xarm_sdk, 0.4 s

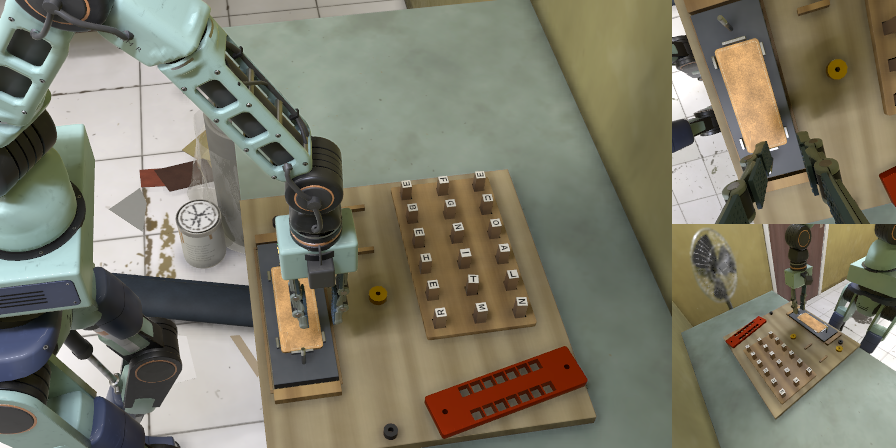R 399 -132 105, 1 1 -100, 100 0 1, 33. Base. Camera 324 -823 1162, 9 62 -78, 99 -15 0
arm.set_servo_cartesian([399.1, -132.4, 105.2, 179.5, -0.5, 89.8])
arm.set_gripper_position(204)
base.move(0.0, 0.0, 0.0)

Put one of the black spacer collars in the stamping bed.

arm.set_servo_cartesian([446.6, -231.1, 96.9, 179.7, -0.1, 89.8])
base.move(-0.1, 0.0, 0.0)
